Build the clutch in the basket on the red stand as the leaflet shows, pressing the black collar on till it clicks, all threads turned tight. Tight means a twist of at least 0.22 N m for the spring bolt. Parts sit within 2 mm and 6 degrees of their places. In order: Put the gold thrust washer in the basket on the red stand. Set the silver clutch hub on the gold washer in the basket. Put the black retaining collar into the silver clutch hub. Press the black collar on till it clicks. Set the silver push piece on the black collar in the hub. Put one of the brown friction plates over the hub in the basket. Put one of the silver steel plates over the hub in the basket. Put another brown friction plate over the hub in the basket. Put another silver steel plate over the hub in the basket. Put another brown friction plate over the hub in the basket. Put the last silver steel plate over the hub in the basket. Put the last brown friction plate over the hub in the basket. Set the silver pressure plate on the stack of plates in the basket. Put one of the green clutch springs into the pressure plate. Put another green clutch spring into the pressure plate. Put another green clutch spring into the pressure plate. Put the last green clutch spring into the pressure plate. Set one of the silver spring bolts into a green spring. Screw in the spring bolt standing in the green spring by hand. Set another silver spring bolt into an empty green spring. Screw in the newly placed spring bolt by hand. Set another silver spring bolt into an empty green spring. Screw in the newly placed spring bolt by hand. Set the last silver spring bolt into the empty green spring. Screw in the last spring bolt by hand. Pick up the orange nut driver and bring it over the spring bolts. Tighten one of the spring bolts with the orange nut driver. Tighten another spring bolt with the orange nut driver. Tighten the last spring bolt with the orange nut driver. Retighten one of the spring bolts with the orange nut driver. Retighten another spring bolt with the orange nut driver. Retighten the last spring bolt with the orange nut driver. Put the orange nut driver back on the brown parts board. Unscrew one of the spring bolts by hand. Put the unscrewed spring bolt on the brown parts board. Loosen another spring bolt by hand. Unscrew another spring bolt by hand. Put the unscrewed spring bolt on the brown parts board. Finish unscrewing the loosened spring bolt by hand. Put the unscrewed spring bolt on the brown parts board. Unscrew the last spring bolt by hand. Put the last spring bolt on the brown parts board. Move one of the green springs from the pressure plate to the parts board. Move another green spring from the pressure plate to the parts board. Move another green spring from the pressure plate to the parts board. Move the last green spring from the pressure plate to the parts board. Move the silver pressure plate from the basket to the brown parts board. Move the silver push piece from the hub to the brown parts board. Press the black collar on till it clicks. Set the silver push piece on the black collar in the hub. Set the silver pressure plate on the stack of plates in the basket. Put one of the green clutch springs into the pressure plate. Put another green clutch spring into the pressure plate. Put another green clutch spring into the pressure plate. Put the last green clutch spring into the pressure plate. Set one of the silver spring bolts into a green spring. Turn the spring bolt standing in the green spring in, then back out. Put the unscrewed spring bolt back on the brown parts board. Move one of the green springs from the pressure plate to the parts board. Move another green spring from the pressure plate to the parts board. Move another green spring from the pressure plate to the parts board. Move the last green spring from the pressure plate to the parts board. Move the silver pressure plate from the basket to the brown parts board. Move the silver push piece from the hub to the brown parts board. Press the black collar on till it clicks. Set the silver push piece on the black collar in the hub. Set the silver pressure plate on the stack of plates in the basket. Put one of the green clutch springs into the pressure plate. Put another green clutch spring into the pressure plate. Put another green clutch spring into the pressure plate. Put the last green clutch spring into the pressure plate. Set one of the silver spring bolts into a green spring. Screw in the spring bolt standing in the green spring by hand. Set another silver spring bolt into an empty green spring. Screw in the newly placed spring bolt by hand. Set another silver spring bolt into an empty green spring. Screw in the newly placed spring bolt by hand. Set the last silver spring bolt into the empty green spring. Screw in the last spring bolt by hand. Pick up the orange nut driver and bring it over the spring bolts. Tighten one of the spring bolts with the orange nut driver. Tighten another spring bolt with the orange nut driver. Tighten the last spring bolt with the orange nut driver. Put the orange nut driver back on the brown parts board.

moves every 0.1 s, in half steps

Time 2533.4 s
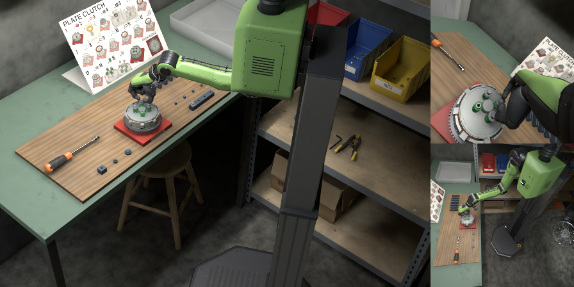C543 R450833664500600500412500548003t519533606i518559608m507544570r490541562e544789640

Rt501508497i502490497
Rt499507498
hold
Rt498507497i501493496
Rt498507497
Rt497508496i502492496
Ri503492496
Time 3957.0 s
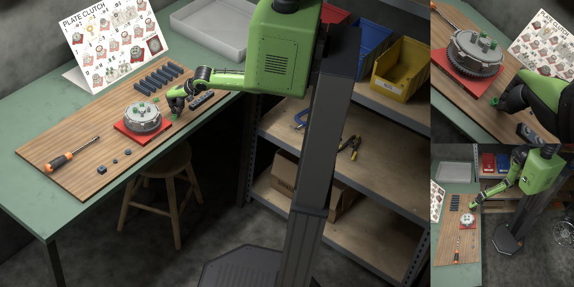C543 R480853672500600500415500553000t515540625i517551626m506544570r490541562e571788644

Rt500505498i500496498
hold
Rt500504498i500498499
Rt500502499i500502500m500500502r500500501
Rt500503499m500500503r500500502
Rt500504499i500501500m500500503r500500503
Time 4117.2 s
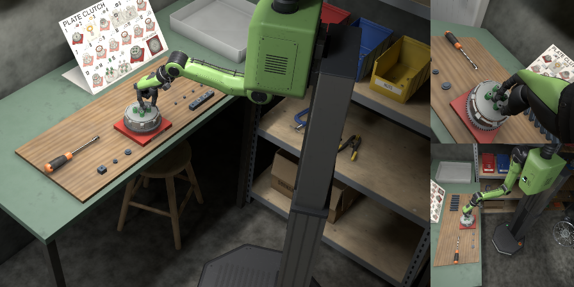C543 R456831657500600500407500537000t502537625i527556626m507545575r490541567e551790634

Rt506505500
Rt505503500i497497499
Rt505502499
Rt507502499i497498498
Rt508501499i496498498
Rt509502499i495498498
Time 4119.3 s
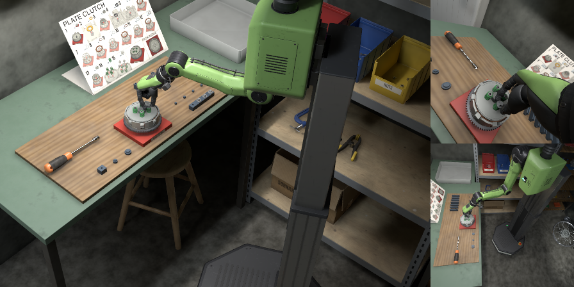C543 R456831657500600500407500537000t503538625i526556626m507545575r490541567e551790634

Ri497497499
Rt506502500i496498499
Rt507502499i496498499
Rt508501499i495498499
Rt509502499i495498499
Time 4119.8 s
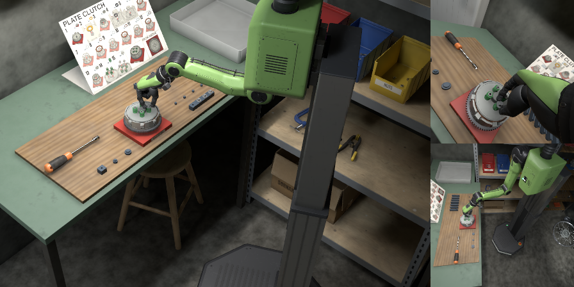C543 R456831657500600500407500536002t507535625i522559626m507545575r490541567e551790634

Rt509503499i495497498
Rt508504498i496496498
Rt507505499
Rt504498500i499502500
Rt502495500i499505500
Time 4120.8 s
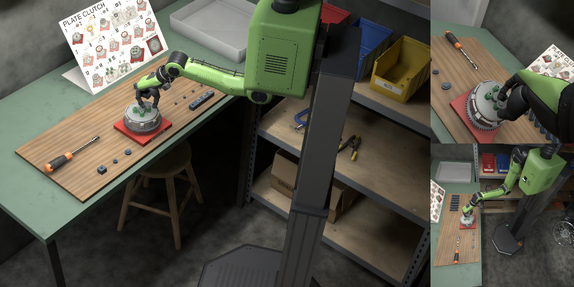C543 R456831657500600500407500537010t506529625i525563626m507545575r490541567e551790634

Rt496508500i504493500
Rt503507500i498493499
Rt505507500i495493499
Rt506504500i496496499
Rt505503499i497497499
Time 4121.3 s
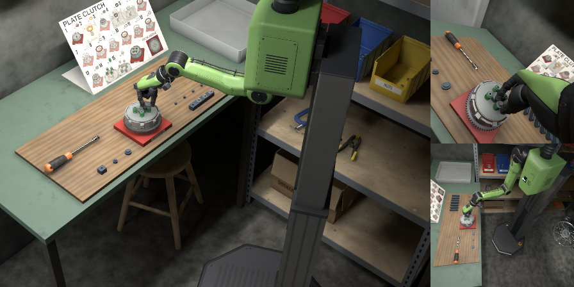C543 R456831657500600500407500537000t503538625i526556626m507545575r490541567e551790634

Rt506502499i497498499
R500502500t507501499i496498498
Rt508501499i495498498
Rt509502499i495498498
Rt509503499i495497499
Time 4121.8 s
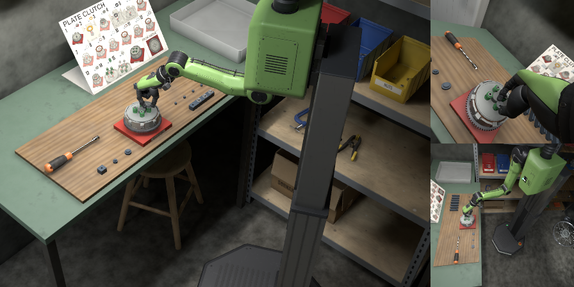C543 R456831657500600500407500536003t508534624i521559626m507545575r490541567e551790634

Rt508504499i495497499
Rt507504499
Rt504499500i498501500
Rt503496500i499504500
Rt502495500i500505500
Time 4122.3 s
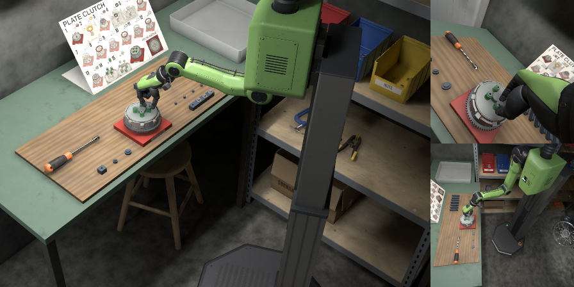C543 R456831657500600500407500536008t515531625i515562626m507545575r490541567e551790634

Rt498497500i502503500
Rt492500500i508500500
Rt487504500i512496500
Rt487507500i512494500
Rt493507500i506494500
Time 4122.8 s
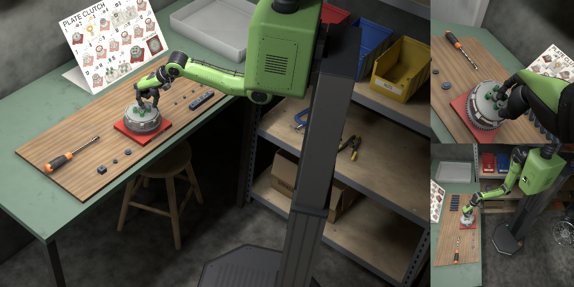C543 R456831657500600500407500537007t503531625i527562626m507545575r490541567e551790634

Rt500507499i500493499
Rt505507500i496493499
Rt506506500i496494499
Rt505503500i496497499
Rt506502500
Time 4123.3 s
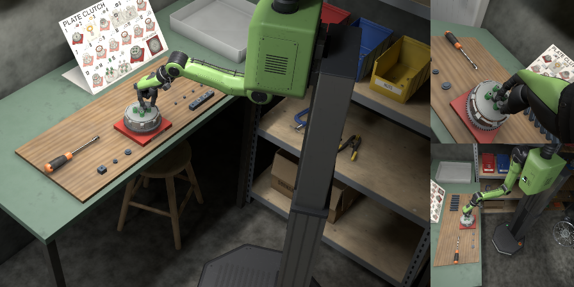C543 R456831657500600500407500537000t504538625i526556626m507545575r490541567e551790634

Rt506501499i496498499
Rt508501499i496498499
Rt508502499i495498499
Rt509503499i495498498
Rt509504499i495497498
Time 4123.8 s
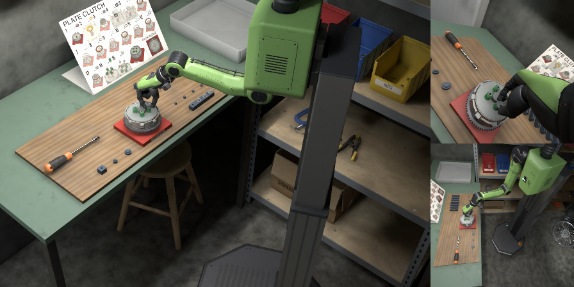C543 R456831657500600500407500536004t509534625i520560626m507545575r490541567e551790634

Rt508504499
Ri498495499
Rt503498500i498502500
Rt502495500i498505500
Rt500496500i500505500
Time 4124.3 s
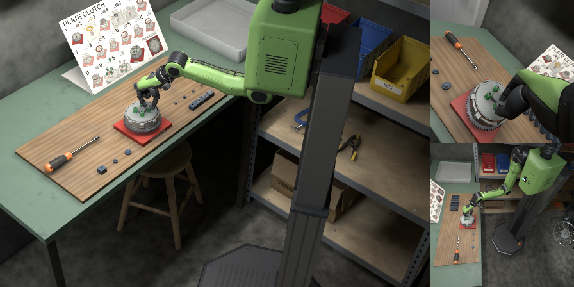C543 R456831657500600500407500536009t515530625i515563626m507545575r490541567e551790634

Rt494498500i505502500
Rt489502500i511498500
Rt487506500i513494500
Rt491507500i509493500
Rt497507499i502493499
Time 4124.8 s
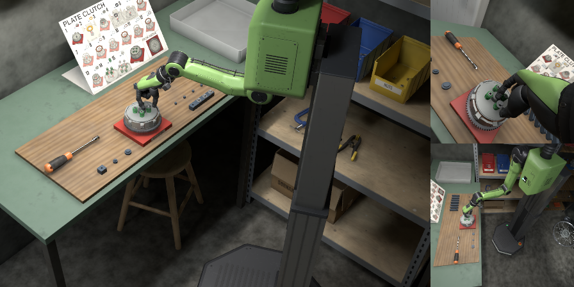C543 R456831657500600500407500537005t502532625i529560626m507545575r490541567e551790634

Rt503507499i497493499
Rt506507499i496493499
Rt506503500i497496499
Ri497497499
Rt505502500i496498499
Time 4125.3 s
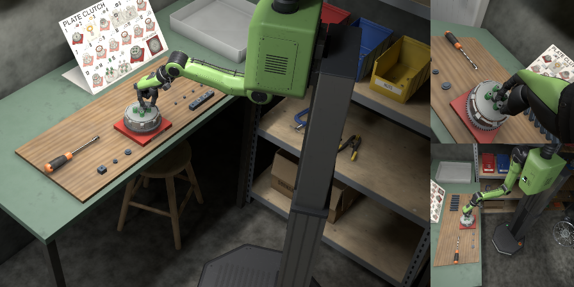C543 R456831657500600500407500537000t504537624i526556626m507545575r490541567e551790634

Rt507501500i496498499
Rt508501499i495498498
Rt509502499i495498499
Rt509503499i495497499
Rt508504499i495496499
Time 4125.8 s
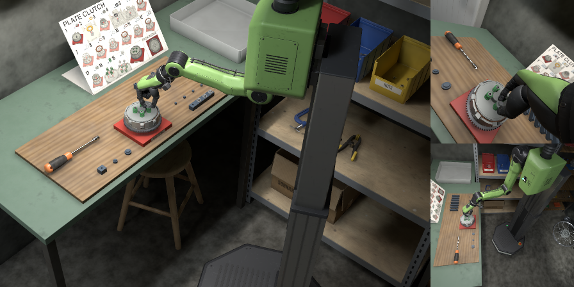C543 R456831657500600500407500536005t511533625i518560626m507545575r490541567e551790634

Rt507505499
Rt504499500i498501500
Rt503496500i500504500
Rt501495500i499505500
Rt496497500i503503500
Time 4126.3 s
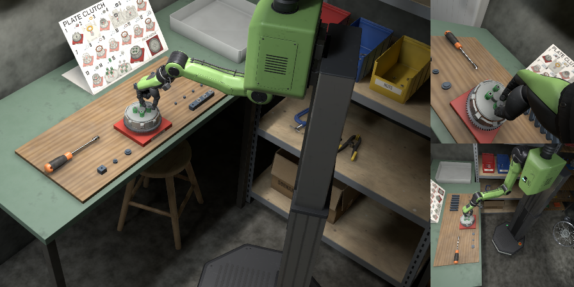C543 R456831657500600500407500537011t516529625i515565626m507545575r490541567e551790634

Rt490500500i509500500
Rt487505500i513495500
Rt488507499i511494499
Rt495507499i505493499
Rt502507500i499493499
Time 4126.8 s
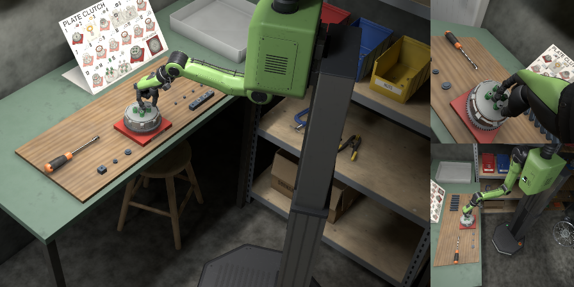C543 R456831657500600500407500537002t501535624i529558626m507545575r490541567e551790634

Rt506507500i496493499
Rt506505500i496495499
Rt505503500i497497499
Rt505502500i496498499
Rt506502499i496498499
Rt507501499i495498499
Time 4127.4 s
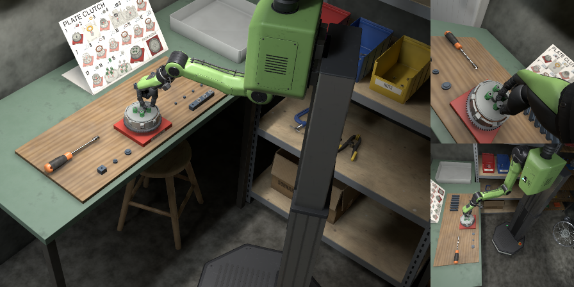C543 R456831657500600500407500537000t505536625i524557626m507545575r490541567e551790634

Rt509502499i495498499
Rt509502499i495497498
Rt509503499i495497498
Rt508504499
Rt505499500i498501500
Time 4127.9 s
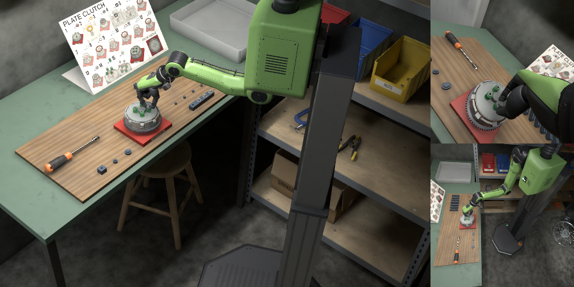C543 R456831657500600500407500536005t513533625i516560626m507545575r490541567e551790634

Rt503497500i499503501
Rt501495500i499505501
Rt498496500i501504500
Rt493499500i507501500
Rt488503500i512497500
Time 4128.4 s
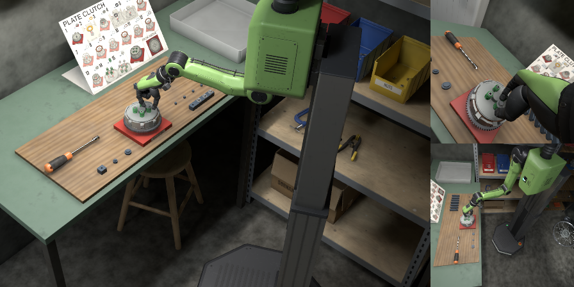C543 R456831657500600500407500537012t513528625i517565626m507545575r490541567e551790634

Rt487507500i512494500
Rt492508499i507493499
Rt499508500i501493499
Rt504507500i497493499
Rt505506500i495494499
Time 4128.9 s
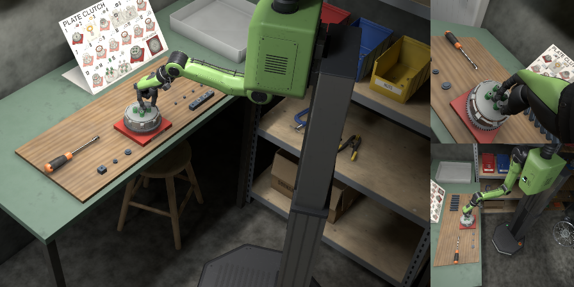C543 R456831657500600500407500537000t503537625i528556626m507545575r490541567e551790634

Rt505503499i496497499
Rt505502500
Rt506501500i497498499
Rt507501500i496498499
Rt508501499i495498499
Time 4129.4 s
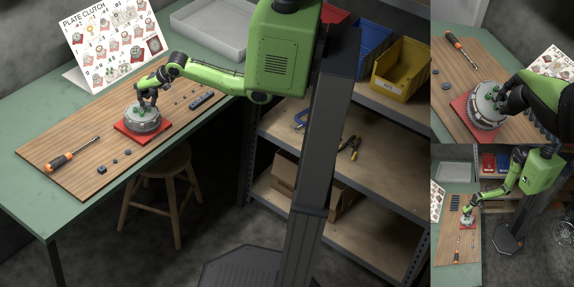C543 R456831657500600500407500536001t505536625i523558626m507545575r490541567e551790634

Rt509502499i495498499
Rt509503498i495497498
Rt508504498i496496498
Rt507505499
Rt503498500i498502500
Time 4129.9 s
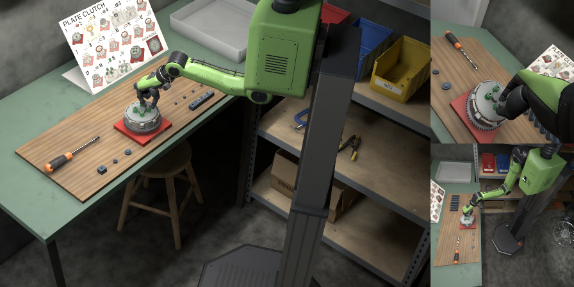C543 R456831657500600500407500536005t514533624i516560626m507545575r490541567e551790634

Rt502495500i499505500
Rt501495500i500505500
Rt496497500i505503500
Rt490501500i510499500
Rt486506500i512495500
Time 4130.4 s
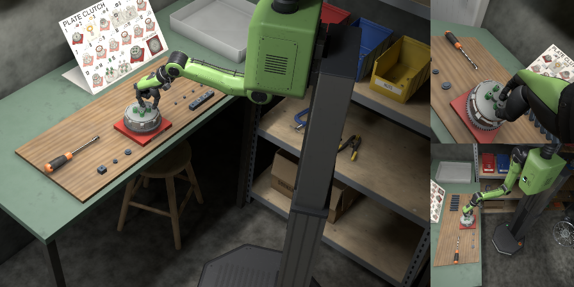C543 R456831657500600500407500537012t511528624i520565626m507545575r490541567e551790634

Rt489508500i509493500
Rt496508500i504493500
Rt502507500i498493499
Rt506507500i496493499
Rt506504500i496496499
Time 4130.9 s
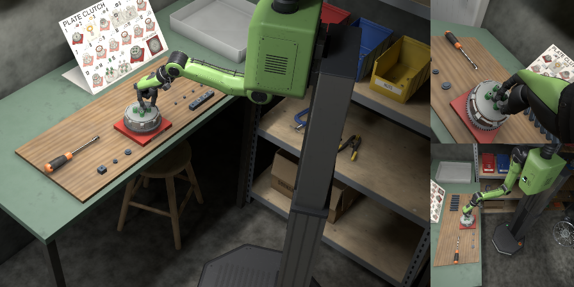C543 R456831657500600500407500537000t503538625i527556626m507545575r490541567e551790634

Rt505502500i497497499
Rt506502500i497498499
Rt507501499i496498499
Rt508501499i495498499
Rt509502499i495498499
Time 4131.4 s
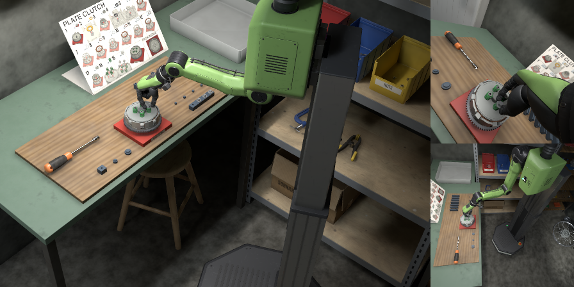C543 R456831657500600500407500536001t506535625i523558626m507545575r490541567e551790634

Rt509503499i495497498
Rt508504499i495496498
Rt508504499
Rt504499500i498501500
Rt503496500i499504500
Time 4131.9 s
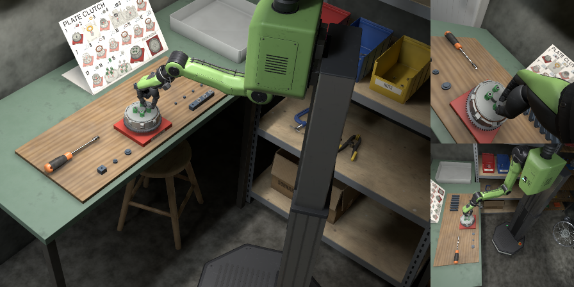C543 R456831657500600500407500536005t515532625i515560626m507545575r490541567e551790634

Rt501495500i499506500
Rt498496500i502504500
Rt492500500i508501500
Rt487504500i512496500
Rt487507500i512493500
